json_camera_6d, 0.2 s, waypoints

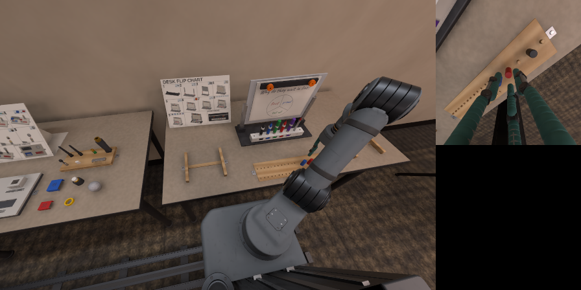R 510 64 787, -1 61 80, 99 -13 11, 33. Base. Camera 734, 0 -61 -79
{"arm": {"position": [0.510, 0.064, 0.787], "rotation": [-0.168, -0.785, 0.597, 0.986, -0.131, 0.106], "gripper": 0.033}, "base": [0.000, 0.000, 0.000]}

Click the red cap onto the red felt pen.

{"arm": {"position": [0.510, 0.080, 0.808], "rotation": [-0.168, -0.785, 0.597, 0.986, -0.131, 0.106], "gripper": 0.033}, "base": [0.000, 0.000, 0.000]}
